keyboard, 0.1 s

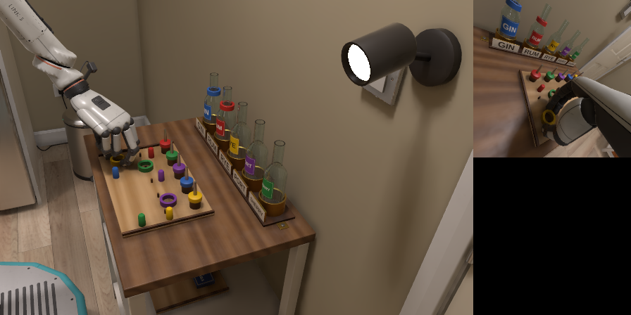R -294 660 954, 1 100 -2, 93 -1 -36, 34, tips 21 39 177, 34 94 178, 9 94 178, -14 57 92, -30 56 82. Base. Camera 690, 3 56 83, 100 -5 0

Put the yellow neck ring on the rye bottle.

> d1 r5 x15 thumb 0 -1 1 ring 0 0 -2 little 0 1 -2
